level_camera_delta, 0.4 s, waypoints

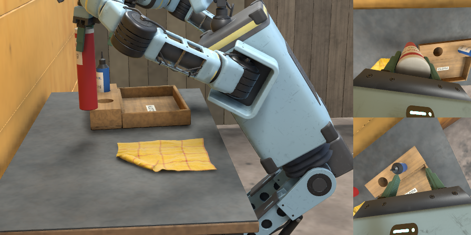R -231 328 2144, -33 94 8, 26 1 97, 68. L -285 285 1773, -17 99 3, 19 0 98, 58. Base. Camera 572, 0 28 96, 100 1 0

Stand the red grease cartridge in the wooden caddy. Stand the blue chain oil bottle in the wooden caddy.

R500500500500500500500 L527481655500510500490 B500500500
